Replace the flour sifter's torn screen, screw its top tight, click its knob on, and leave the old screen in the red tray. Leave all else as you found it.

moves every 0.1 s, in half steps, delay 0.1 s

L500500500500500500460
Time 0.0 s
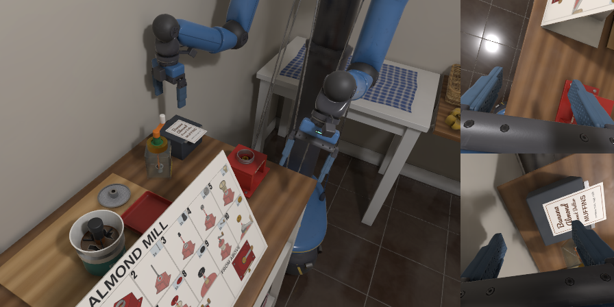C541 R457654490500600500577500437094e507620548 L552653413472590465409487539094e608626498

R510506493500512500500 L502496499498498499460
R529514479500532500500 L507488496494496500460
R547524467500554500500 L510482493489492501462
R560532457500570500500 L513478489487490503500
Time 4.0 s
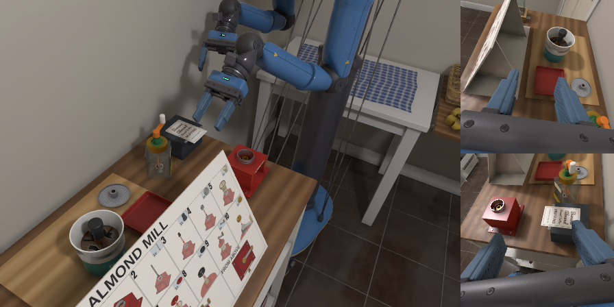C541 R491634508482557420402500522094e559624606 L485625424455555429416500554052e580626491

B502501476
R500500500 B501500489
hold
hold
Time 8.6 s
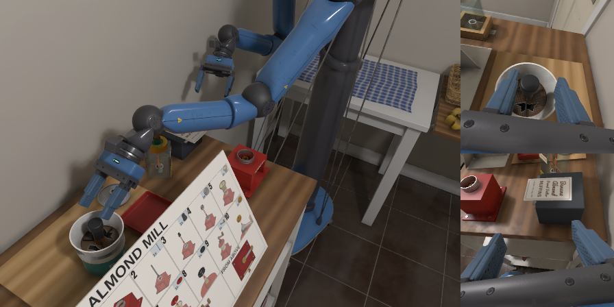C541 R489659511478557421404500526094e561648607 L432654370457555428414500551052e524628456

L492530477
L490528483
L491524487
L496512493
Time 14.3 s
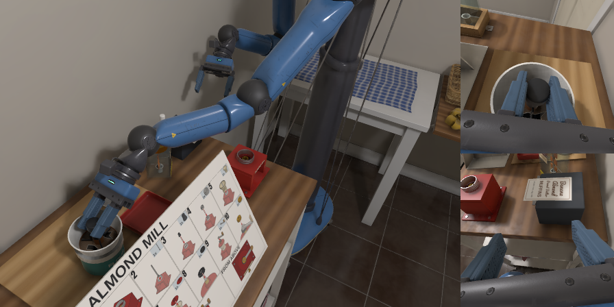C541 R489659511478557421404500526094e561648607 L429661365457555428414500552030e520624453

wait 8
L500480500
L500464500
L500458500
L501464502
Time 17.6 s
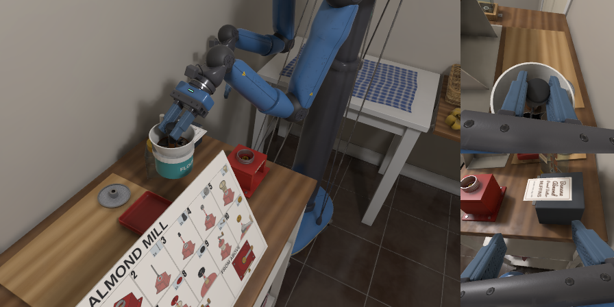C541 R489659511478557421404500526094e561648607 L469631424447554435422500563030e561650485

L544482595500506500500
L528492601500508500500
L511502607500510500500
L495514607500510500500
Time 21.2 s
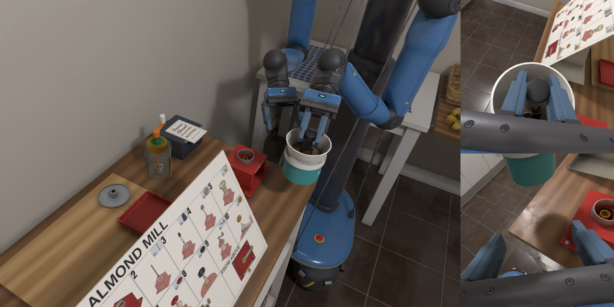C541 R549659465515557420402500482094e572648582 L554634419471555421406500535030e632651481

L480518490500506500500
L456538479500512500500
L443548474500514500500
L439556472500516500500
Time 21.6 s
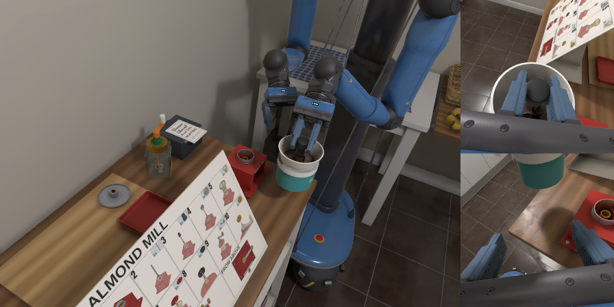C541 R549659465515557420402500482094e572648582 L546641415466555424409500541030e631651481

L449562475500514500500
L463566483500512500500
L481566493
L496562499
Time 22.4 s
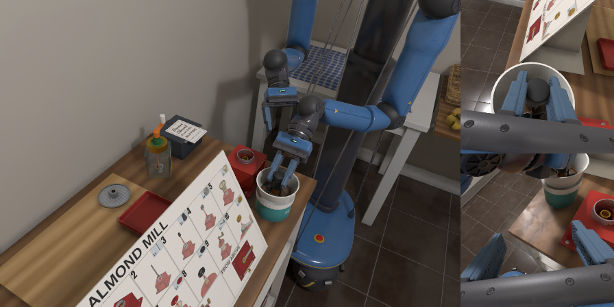C541 R549659465515557420402500482094e572648582 L537663411459555427413500548030e633651482

hold
hold
hold
hold
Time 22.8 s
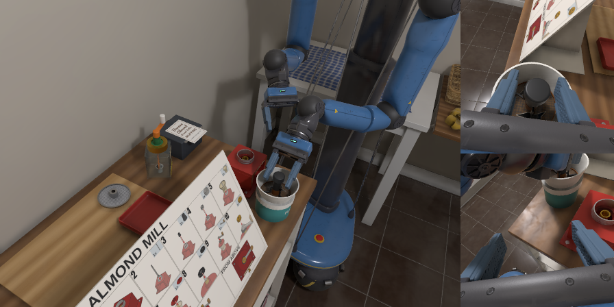C541 R549659465515557420402500482094e572648582 L537663411459555427413500548052e633651482

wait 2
R499498496500498500500 L506484510
R497498489500494500500 L512466522
R496496484500492500500 L518452532
R495496482500490500500 L521446535501500502500
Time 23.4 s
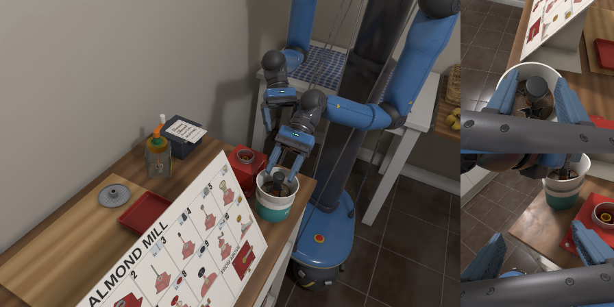C541 R548659463518557420402500478094e571649579 L539657416459555427413500548052e635651482

R494496477500488500500 L517454530511494513500
R491496474500486500500 L512470518522486527500
R489494472500484500500 L507484506534476541500
R490494470500484500500 L505494497546468552500
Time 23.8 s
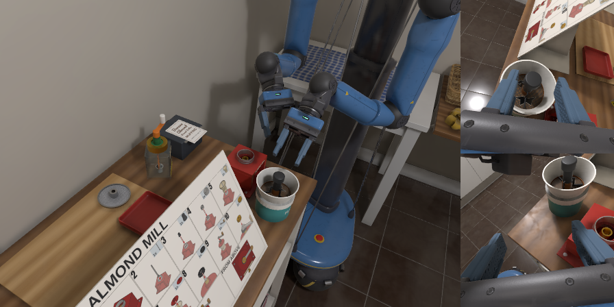C541 R546658457526557422405500468094e567650569 L542649420456558431410475537052e637651483

R490494468500484500500 L504498495555462561500
R491494466500482500500 L504498495563456565500
R490494468500482500500 L503496497568454563500
R488494468500484500500 L503498497571452559500
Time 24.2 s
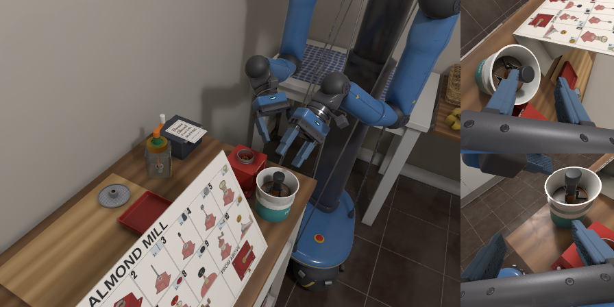C541 R544657450537557427411500455094e560650558 L543649419446564445431429486052e637651483

R488494468500484500500 L503498497574450556500
R490494468500482500500 L503498497575450552500
R490494468500482500500 L503498497576450546500
R488492468500482500500 L504500495579448543500
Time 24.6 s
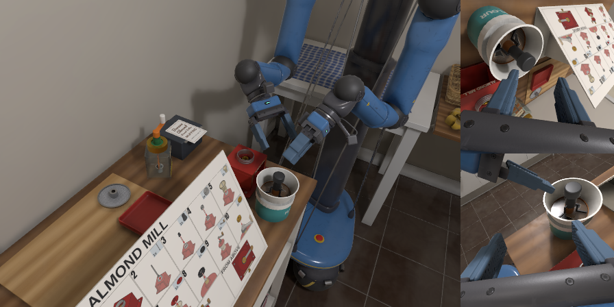C541 R542655443546557432417500444094e553649547 L544648418438568461478437426052e635651482

R488492468500482500500 L502500494582446540500
R490494468500484500500 L501500496582446533500
R490494470500484500500 L501500496584446528500
R488494470499482502500 L501502496586446526500
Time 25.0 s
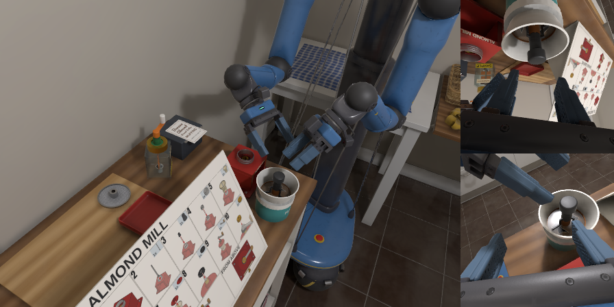C541 R539654435555557439426500433094e547645536 L544649417432570478526495404052e631650478

R488494468500482500500 L499502496587446522500
R488494468500484500500 L499502496587446516500
R488494470500484500500 L499502496589446510500
R490492470500482500500 L499504496590446507500
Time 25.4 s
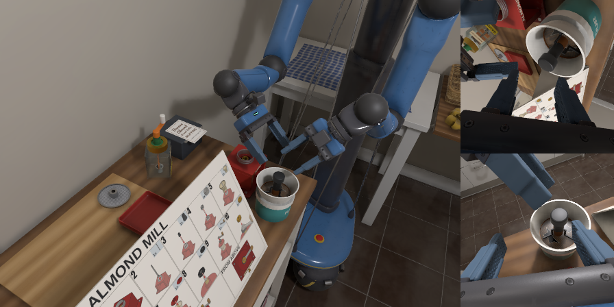C541 R537653428563557447436500423094e540639525 L544649416428570497557556441052e627650473

R489494472499484502500 L497504495589446502500
R489494474499486502500 L497504495590448496500
R492496477500486500500 L497504495590448492500
R493496479500488500500 L498502493591448488500
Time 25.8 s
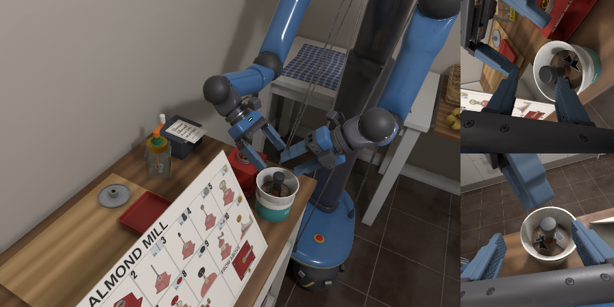C541 R534652422569557455446500416094e535632516 L543650415427567515569571515052e624649466

R494496484500492500500 L498504493590450484500
R495496488500494500500 L497504495589452479500
R496498491500494500500 L497504495579458479500
R498498493 L497504495569464478500
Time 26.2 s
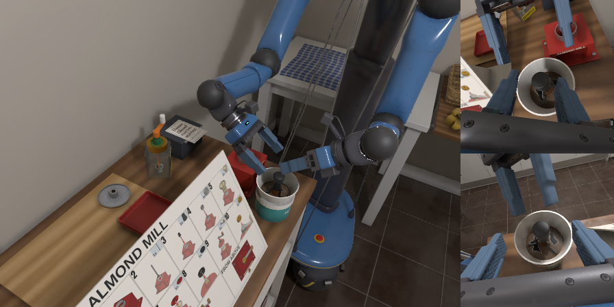C541 R533651419572557459451500413094e532628511 L543651414428562532559530575052e621647459

R499498496500498500500 L499502498553474482500
L499500498535482487500
L500500500517490492500
hold
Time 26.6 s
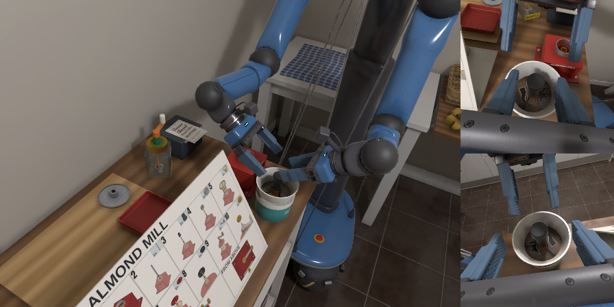C541 R533651418572557460452500413094e532627510 L542652413429559539549500587052e620645456

L500500500500500500500
L500500500
R500502500 L499502502
R507516496 L492516506
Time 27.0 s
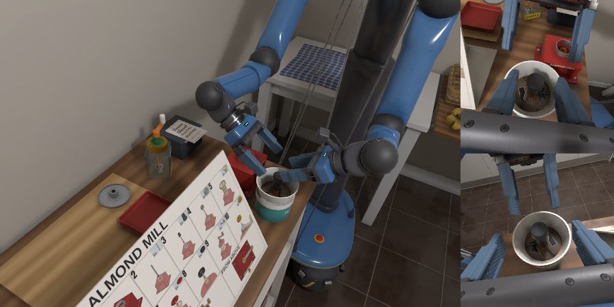C541 R533651418572557460451500413094e532627510 L542652413429559539549500587052e620645456

R517530490 L483530510
R524536488 L478536512
R522536488 L477536514
R520534489501500502500 L480534513
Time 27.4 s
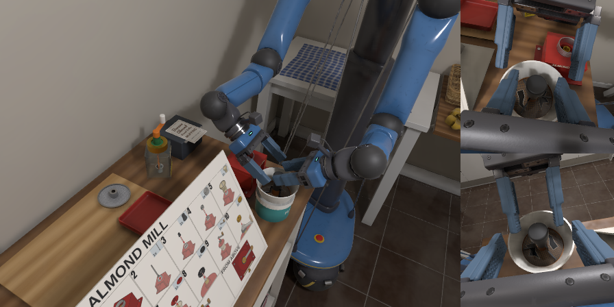C541 R537659416572557460452500413094e534627509 L538659416429559539549500587052e620646458

R517530490 L483530510
R510528494 L490516506
R502524499 L498504501
hold
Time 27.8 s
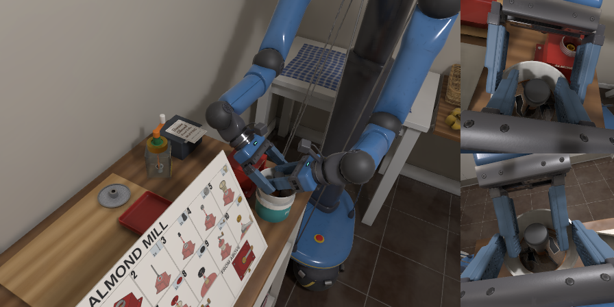C541 R540663414572557460452500412094e534626508 L535663418429559539549500587052e619646459

R499520502
L499502496500500500460
L499502498500500500460
L498500499500500500460
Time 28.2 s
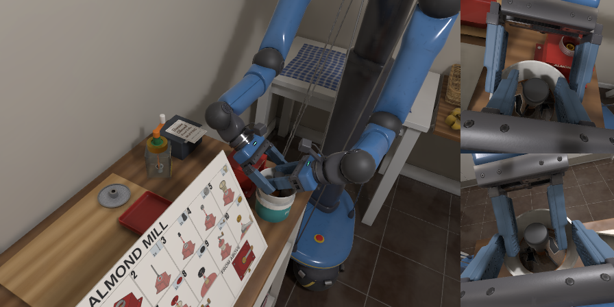C541 R540663414572557460452500412094e534626508 L536664417429559539549500587050e620646460

L499500498500500500460
L499500498502500501464
R500520500501502502500
hold
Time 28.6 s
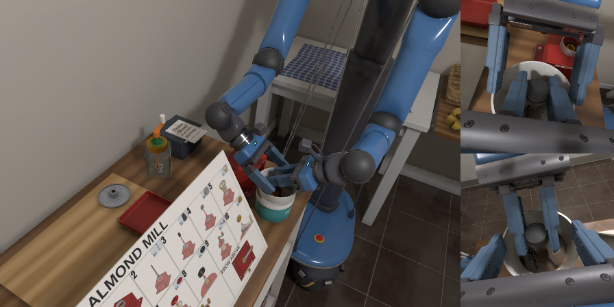C541 R540663415573556460452500412094e534626508 L535663417429559539548501588030e620646459

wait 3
L498498499
R500522500 L498492499
R500524500 L500488500
R500526500 L500484500
R500528500 L500478500
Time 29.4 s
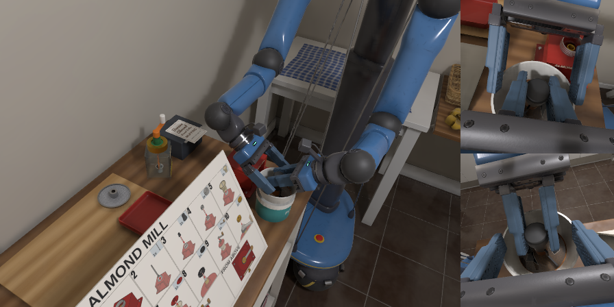C541 R540663415573556460452500412094e534626508 L535663417429559539548500588030e620647459

R500530500 L500474500
L499494498
hold
hold
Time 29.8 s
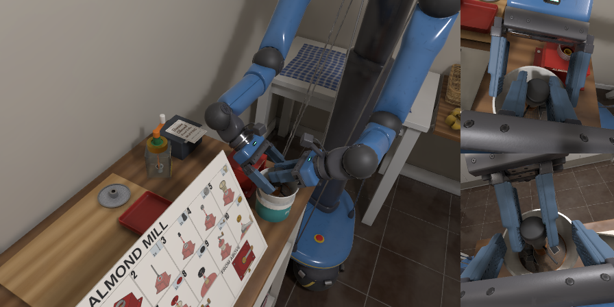C541 R540663415573555460452500412094e534626508 L535660418429558539548501587030e619646459

R500506500 L499478498
R495486503 L499450498
R475472514 L502436501
R451470526503504505500 L510436509
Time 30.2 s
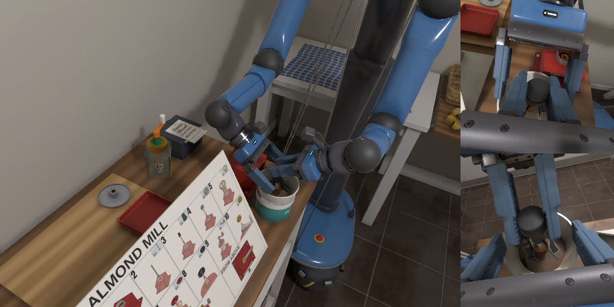C541 R537660416572557460451500413094e534627509 L536651417429559539548500588030e618646457

R445480532508510515500 L530454527
R448490529517520530500 L549478547
R457502521533534545500 L557498564500498500500
R467510516547546555500 L556516574500494500500
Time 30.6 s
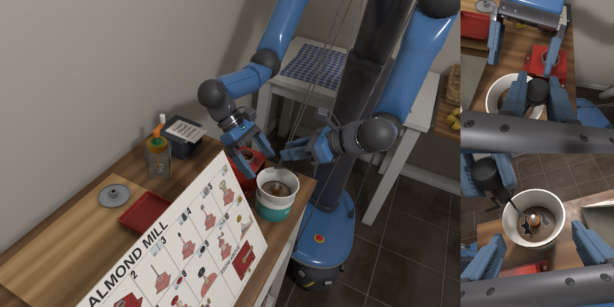C541 R525658422551576460438501422094e535630513 L545645427429559538547500588030e623648464

R483512508557554556500 L543538576500492500500
R502512499561564548460 L527560574500490500500
R539510480553572534500 L509582557502490501500
R572510464542574520500 L497598534502490501500
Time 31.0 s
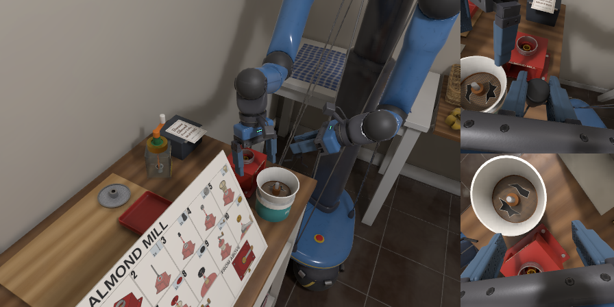C541 R527661421507599486408501460094e545625503 L551658442426559533541500591030e636651485

R572510464528558512500 L492600521500492500500
R555506474515538504500 L494590513498494499500
R529504487506520500500 L496570507500496500500
R507500496 L499550504500498500522
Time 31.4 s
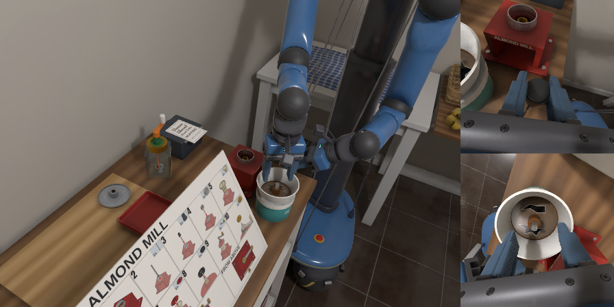C541 R539662415500600500400500492054e552617493 L550677445424558530536500593030e642650492

R500500500500500500500 L499526502
hold
hold
hold
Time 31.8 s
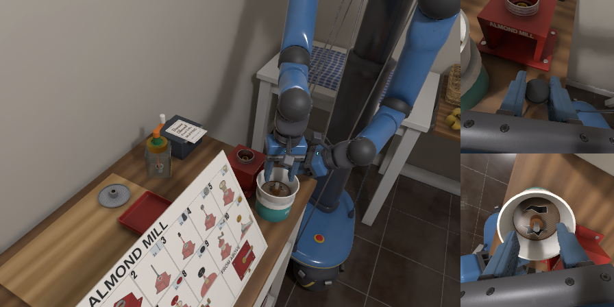C541 R539662415500600500400500492054e552617493 L550681446424559529536500593047e642650492

hold
hold
hold
R499524502498500499500 L519480491
R500550500 L539464480500498500540
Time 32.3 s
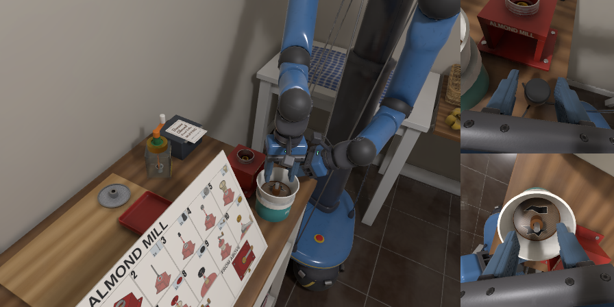C541 R539663415500600500400500492054e552617493 L550680445424559529536500593052e642650493

R502554501 L543472458501490502540
R502540501 L534492437502482507540
R500522500 L522520413502472509534
R500506500500500500528 L512540399501466511500
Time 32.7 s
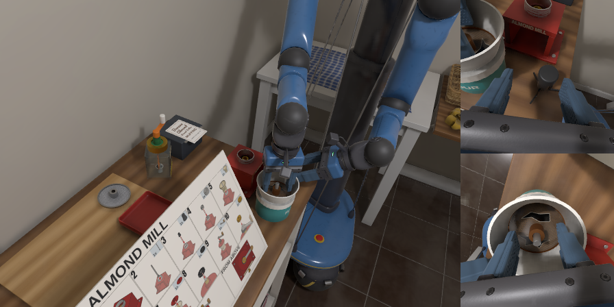C541 R539673415500600500400500492054e552618494 L559676434420556522526500596082e639650493

L497540406502472509500
L484532423500482506500
R500500500 L459520453499496504500
L439512481499504502500
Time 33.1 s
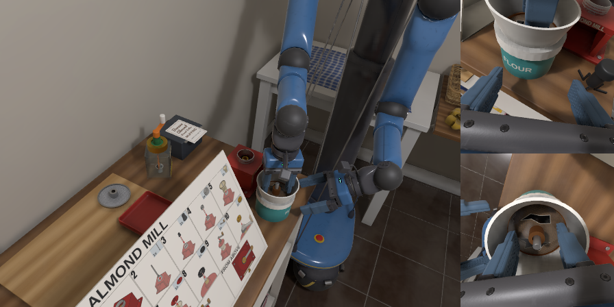C541 R539674415500600500400500492058e552618494 L557684415414550508509500600094e635651484

L440508498500504500500
L453506505
R502502501 L472502505
R504504499 L489500503
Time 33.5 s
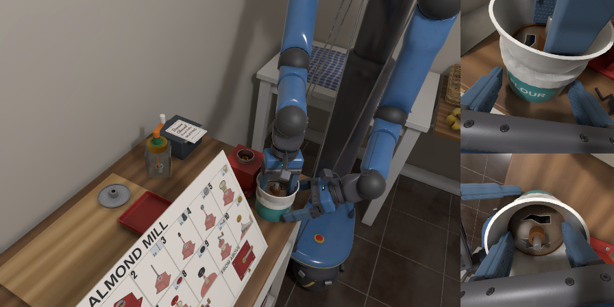C541 R539674415500600500400500492068e552618494 L545686414414550511512500599094e633651479

hold
L496500501
hold
hold
R513516499 L489500501
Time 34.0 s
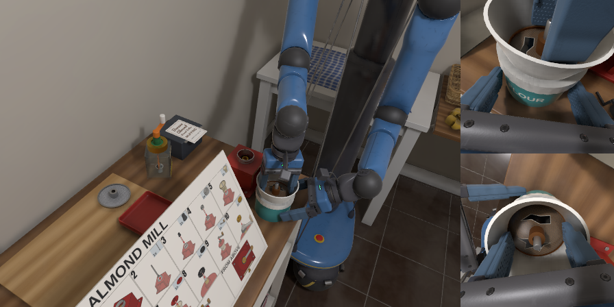C541 R539674415499600500400499492069e552618494 L545686415414550510512500599094e633651479

R517528499 L485500502
R517530499501492498500
R517530499501482498500 L485500502
R517530499501468498500
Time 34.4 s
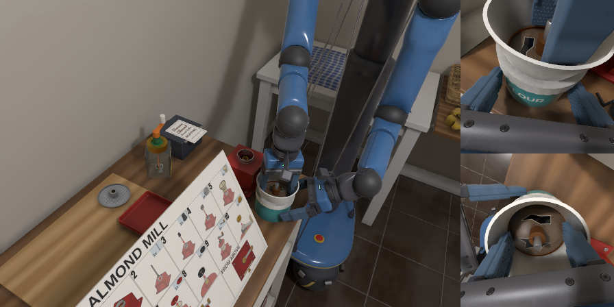C541 R539674415499600500401499487069e552617493 L545686414414550508510500600094e633650479

R516530500501454498500
R516530500501442498500
R516530500501434498500
R516530500501424498500
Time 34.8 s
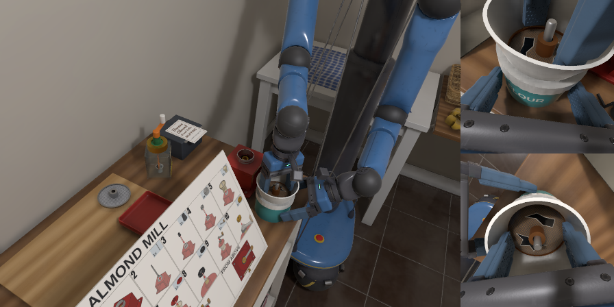C541 R539674415499600500412499452069e552617493 L545686414414550508509500600094e633651479

R516528500501414498500
R514522502501402498500 L489500503
R510514501501394498500 L493500502
R508510502501390498500
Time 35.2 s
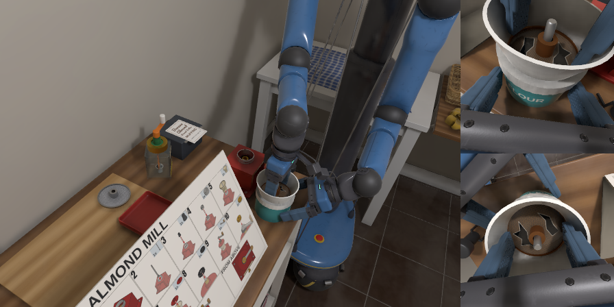C541 R539673415499600500465499406069e552618494 L545686414414550509510500599094e633651479

R508506502501390498500 L495500503
R508504502501392498500
R508504500501392498500 L496500501
R508504500501390498500
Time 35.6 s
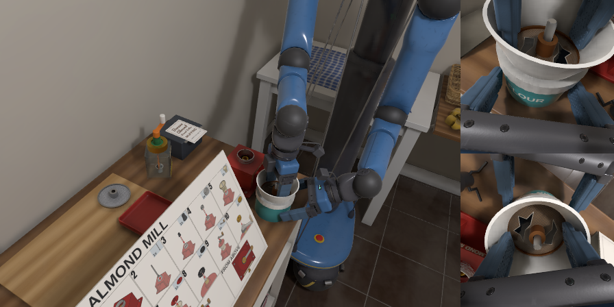C541 R539673415499600500545500411069e552618494 L545686414414550510511500599094e633651479

R508504500501390498500
R508504502501392498500
R508504502501392498500
R506504502501392498500
